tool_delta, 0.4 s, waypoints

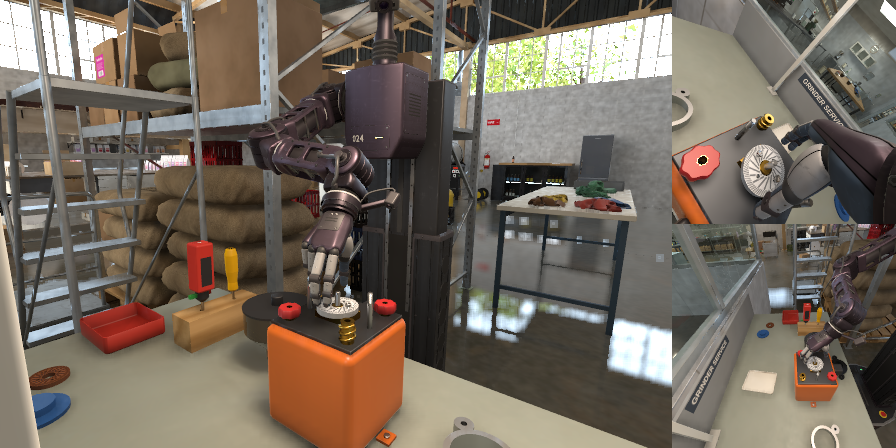R -3 198 528, -2 100 2, -38 1 -93, 75, tips 13 -4 105, 20 83 105, 5 83 105, -8 34 55, -18 32 49. Base. Camera 409, 0 18 98, 100 0 0

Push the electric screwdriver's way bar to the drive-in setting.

R429475455500499499493t500503500i500499500m500498500r500499500l500500500 B500500500
